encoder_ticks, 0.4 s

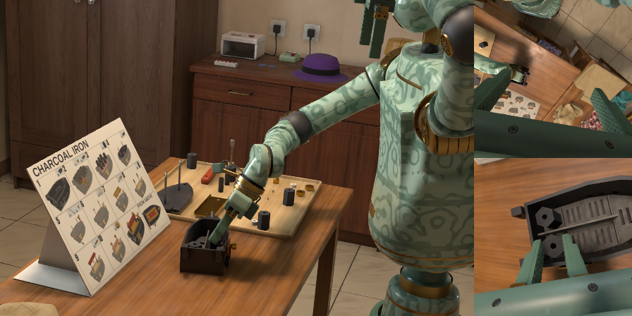R joints 64 5 -80 88 56 -93 -64, 515 76 862, 50 18 -85, -6 -97 -24, 26. L joints -5 131 74 110 -88 146 -172, 243 228 1352, 5 -1 -100, -1 100 -1, 110. Torso joints 324. Base. Camera 499 1714 1635, -1 -94 -33, -100 -1 6
2771,2102,1140,3046,2688,984,1317,26,1995,3540,2887,3296,1052,3711,92,110,324,0,0,2048

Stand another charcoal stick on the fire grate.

2762,2102,1131,3034,2667,1009,1309,23,1995,3540,2886,3296,1052,3710,91,110,324,0,0,2048
